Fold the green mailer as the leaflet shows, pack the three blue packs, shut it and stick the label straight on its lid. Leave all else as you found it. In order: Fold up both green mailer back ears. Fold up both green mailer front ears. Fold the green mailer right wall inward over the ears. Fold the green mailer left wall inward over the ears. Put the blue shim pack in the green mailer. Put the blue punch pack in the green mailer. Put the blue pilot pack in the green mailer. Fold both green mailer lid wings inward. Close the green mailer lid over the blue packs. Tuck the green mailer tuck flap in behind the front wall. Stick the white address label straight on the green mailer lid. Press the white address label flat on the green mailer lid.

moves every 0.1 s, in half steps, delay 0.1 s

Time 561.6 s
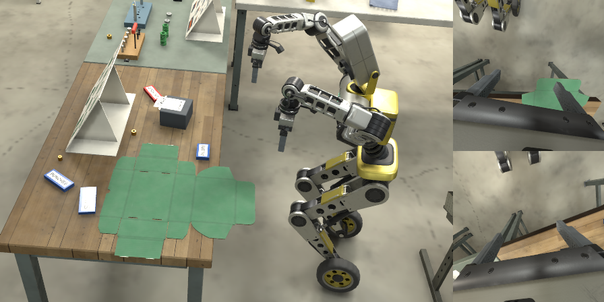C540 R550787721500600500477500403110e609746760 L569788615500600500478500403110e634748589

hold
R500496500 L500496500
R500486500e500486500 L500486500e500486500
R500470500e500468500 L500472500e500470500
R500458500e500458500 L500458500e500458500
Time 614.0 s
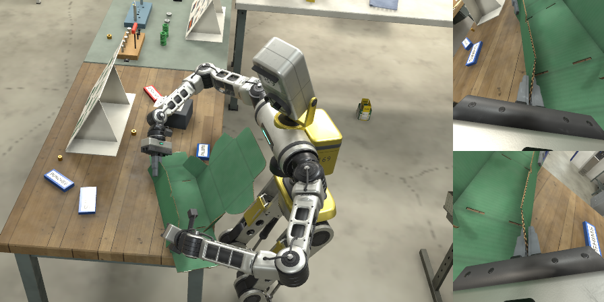C540 R458825600510559420426451454002e496779699 L475825537468560574587550498002e558778471

R494498498508508464500 L492498497514492466500
R494500498508508464500 L493498495513492467500
R494500498508510464500 L495500497511492466500
R493500500509510465500 L494500498512492465500
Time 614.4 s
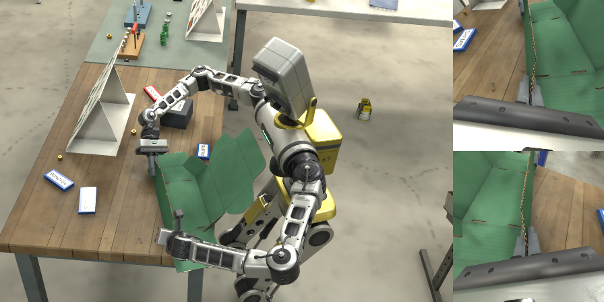C540 R456824600521559422413475457002e493780694 L474824536479559578596525507002e553778473

R493500500509510465500 L494500498511490466500
R493500500508512467500 L494500498510488468500
R496500499509518472500 L497500498508482471500
R497502501509524477500 L498500499507474476500
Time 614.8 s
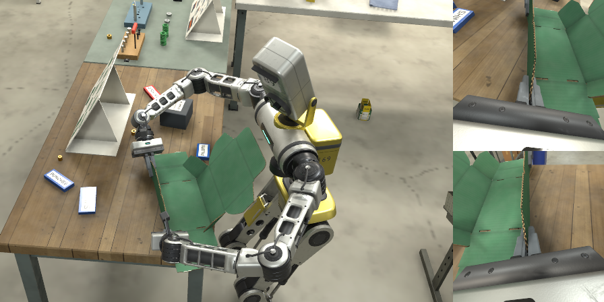C540 R455824600529557423406501465002e490780691 L472824536487557581599500516002e549779475

R502502501508532484500 L500500500502468482500
R502500501507536490500 L503500499501464488500
R504500501507536493500 L504500501498464492500
R504500501509536494500 L503500502498464492500e532476485
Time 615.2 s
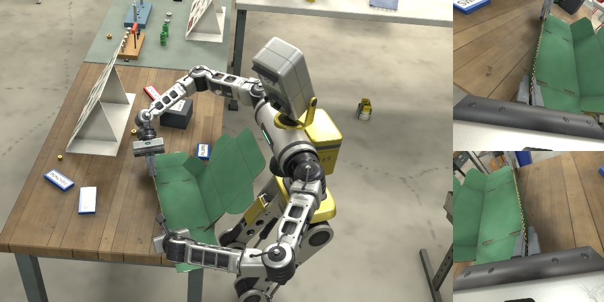C540 R455824599515558420401513491002e494778696 L473824536473559576590487542002e555776472

R503500499509536494500e516472526 L502500501497464491500
R503500499509536494500 L502500501497464491500
R503500499511536495500 L503500502494464491500
R503502499509536497500 L503500502493462493500
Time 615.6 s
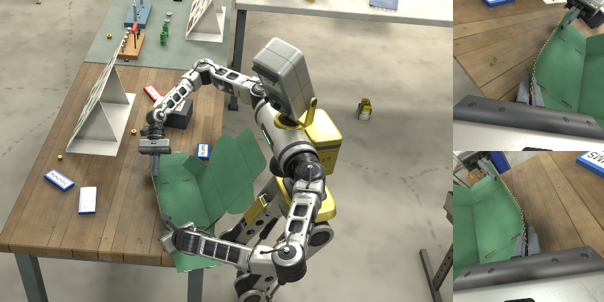C540 R456824599498562422403517516002e497772700 L473824536459562566576483563002e559771470

R503502499511536498500 L502500504493464493500
R504502501510536500500 L502500504495466494500
R506502499510534500500 L504500505493466495500e496484499
R506502499510534500500 L504500505493466495500
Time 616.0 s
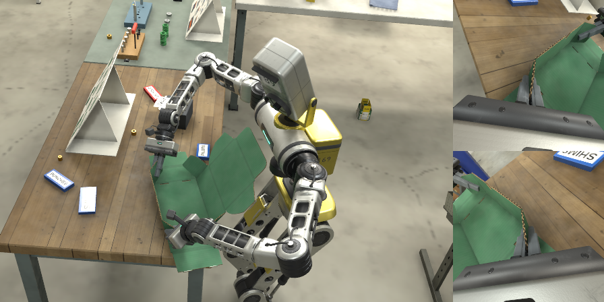C540 R457824599478566428411516542002e497766701 L474824537445567551556484581002e560765469

R504502498509536501500 L502500504492466497500
R502502497509536501500e492528487 L499502504492464497500
R501502496509536501500 L499502504491462496500
R501502496509538501500 L499502504491462496500
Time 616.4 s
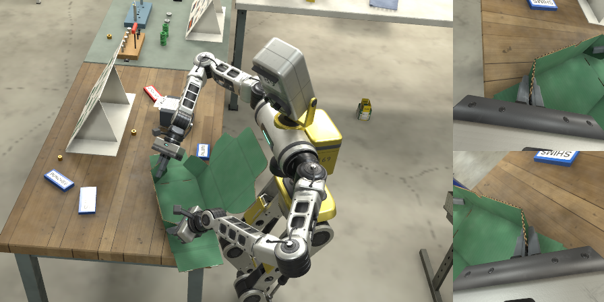C540 R458824599460570440425512565002e496770699 L474824538436570531532488594002e557768470

R501502496509538501500 L499502504492464497500
R501502496509538501500 L499500504492464497500
R501502496509536501500 L498502506492462497500
R501502496509536501500e463502444 L498502506492462497500
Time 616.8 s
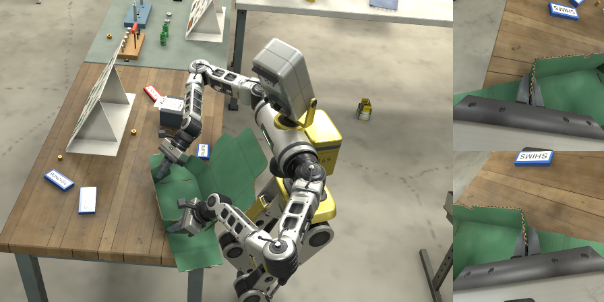C540 R458823598445572458446507584002e489774691 L474823539431572508505494600002e547772474

R502502497509536501500 L498502506492464497500e435496535
R501504496509538501500 L498502506492464497500
R502504494507538500500 L497502505492464497500
R502504494507536500500e474506429 L497502505493464495500
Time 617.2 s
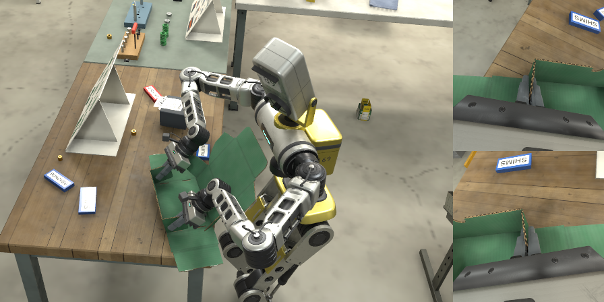C540 R459823597434573480471501596002e482775677 L474823540433573484477499597002e534772483

R502504494507536500500 L497502505493464495500
R502504494507536500500e481502432 L498504506492464497500
R501504496504526501500 L499504504495476497500
L501504503498490499500
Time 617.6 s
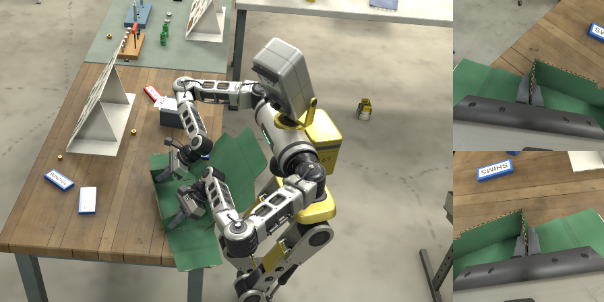C540 R459823596431572502497495600002e478776663 L474823541441572463452505587002e524774492

R500504500498492499500 L500504500503508499500
R499504502495476497500 L501504498506524499500
R498504503493468495500e513482559 L502504497507534500500
R498504503493466495500 L502504497507534500500
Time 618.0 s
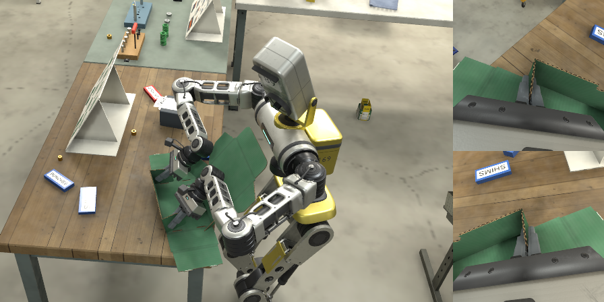C540 R459823596431573495489497599002e479774670 L474823540438572470459504591002e529773487

R498504503493466495500 L502504497507534500500
R499504504492466497510 L501502496507534500510
R499504504492466497506 L501502496507534500506e555488462
R498502503494466498509 L501502496506534502518
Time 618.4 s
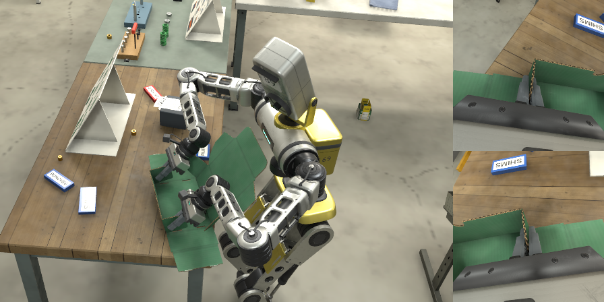C540 R459824597437573474465502594010e484772683 L474824540433573490483498599013e540772478

R498500503494466498500 L501500496508534503500
R498500503494468498528 L502502494508534503515
R497498505492468497500 L499500494506534502500
R498498506492468497500 L501498496506532502500
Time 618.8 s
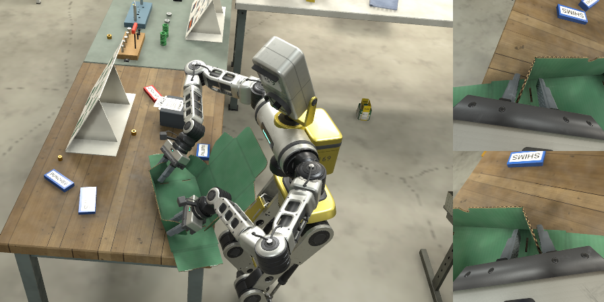C540 R458824598446572457443507582036e491770694 L474824539432572511508493599036e551770473

R509480518494474498500 L518478491506524502500
R527454535497486501500 L544454482503514502500
R541436547500494500500 L561436478502506501500
R543434551500496500500 L562434477500504500500
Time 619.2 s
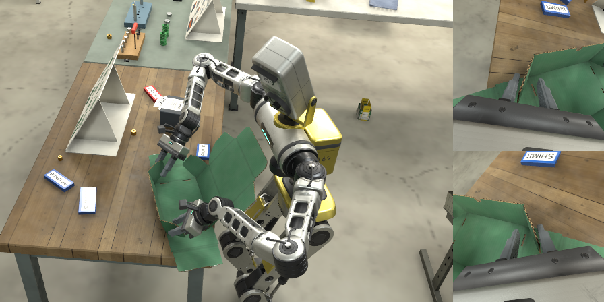C540 R462818603454571446431510572036e500766704 L480817536433571523523490597036e565766468

R528454536 L542454485
R513482516 L518482495
L501498498
hold
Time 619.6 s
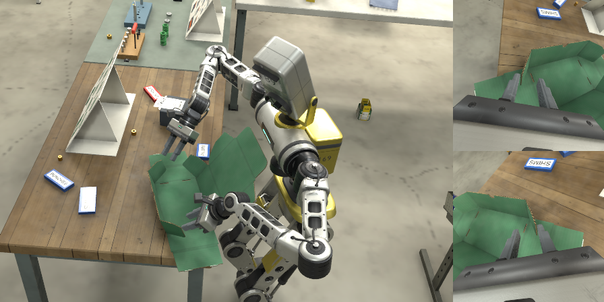C540 R467810609455571446430510571036e507764709 L487810533434571524525490596036e573764467

R500500500500498500513 L500498500501500498492
R500504507507480500500 L502480494500494490500
R500508514516458498500 L503452488497486476500e475464505
R502510518520442499513 L506436492496482466489e458448508
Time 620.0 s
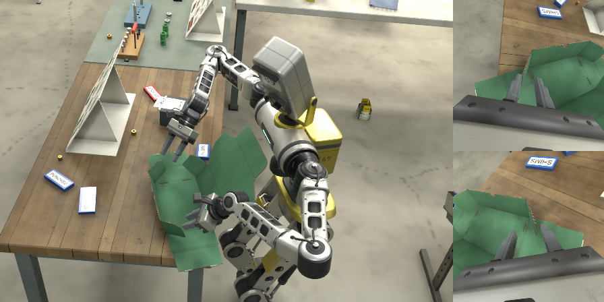C540 R467810610460573444423507564049e508764710 L488807532437574522521489597028e570761467

R504510522523434501500 L503446517497478459500
R505510525525430502500e490488490 L498462545495474453500
R505512525526424501514e475488480 L493476568495472451493
R506516526527418499500e463486470 L487490586495472451500
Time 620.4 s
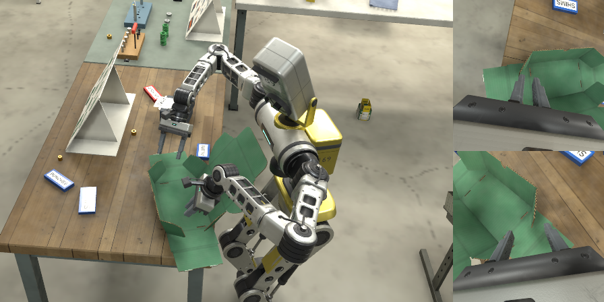C540 R468812615487583445402500522075e506762709 L488796538460591510500489599010e549747475

R511530520524424500504 L488506596495472451490
R513556509518446502500 L488518599494470448500
R513564502511472502500 L490538585494476455500
R507536500504490501500 L493570556496488478500
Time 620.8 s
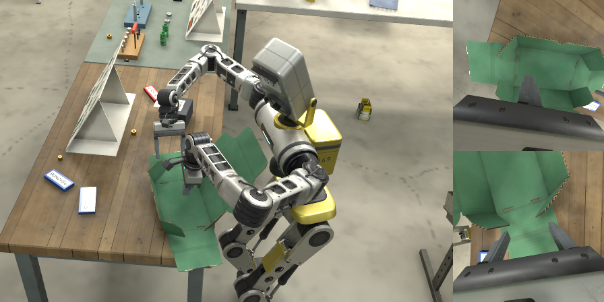C540 R470821618511590458403500475080e499762703 L485798557495600501476498597000e524743497

R503508499 L496596527e469534525
L500606507502500501500
L499598502
L500580500
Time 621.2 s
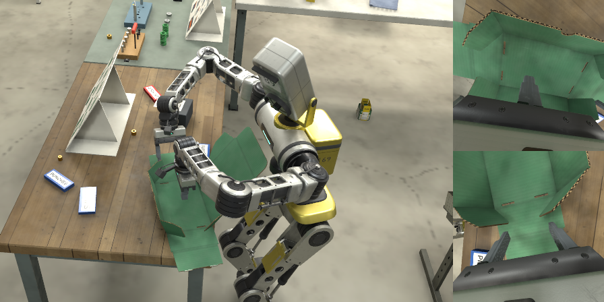C540 R470824618511591460404500473080e499763703 L485820563501600500473501596000e518752501

L500560500
R500500500 L500544500
L500530500
L500514500
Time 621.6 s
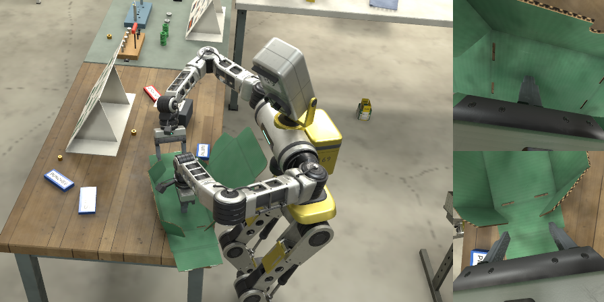C540 R470824618511591459404500473080e499763703 L485830563501600500473500596000e517757501

hold
hold
R505500465
R511500430
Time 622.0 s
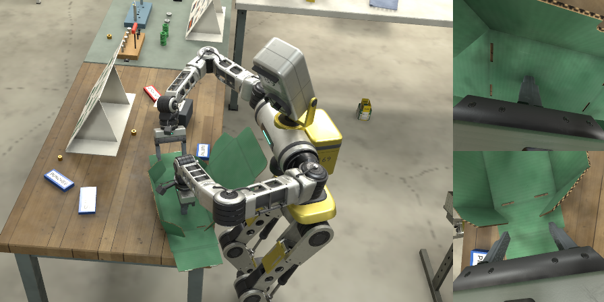C540 R471824618511591459404500473080e497762701 L485830563500600500473500596000e517757501

R520502414
R522504418500500500515
R521508427e461494444
R517512436497500501524e469496450
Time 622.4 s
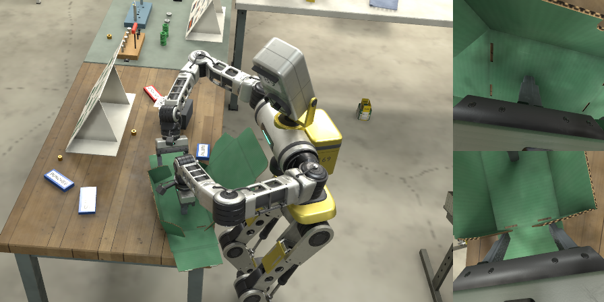C540 R474824601511591460404500473096e488762689 L485830563500600500473500596000e517757501

R514518447
R512520457
R508512474
hold
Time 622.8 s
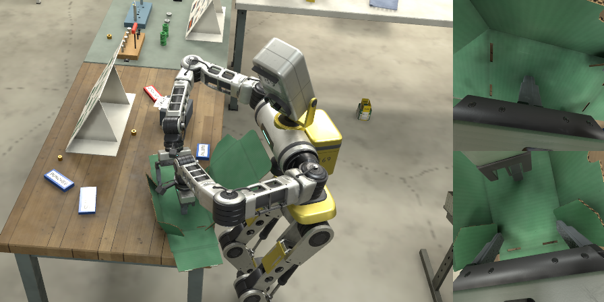C540 R477828590511591459404500473109e483762682 L485830563500600500473500596000e517757501

R507500500
R514500505
R512500503
R503500502501500498500
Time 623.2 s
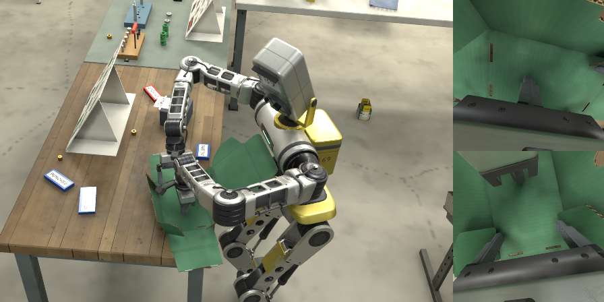C540 R479828590511590459404499473109e484762682 L485830563500600500473500596000e517757501

R485500497
R471500492
R476500493
R489500498500500500490
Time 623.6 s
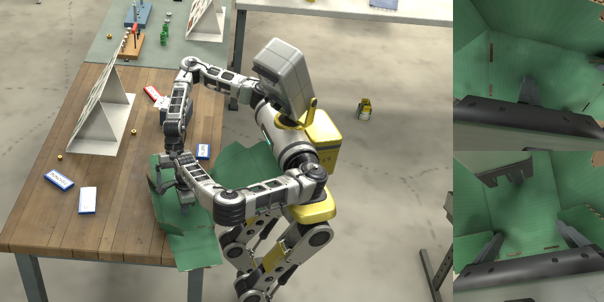C540 R476828589511591459404500473109e483763681 L485830563500600500473500596000e517757501

R503498502500500500490
R514496505500500500460
R512498503500500500460
R504500501500500500460
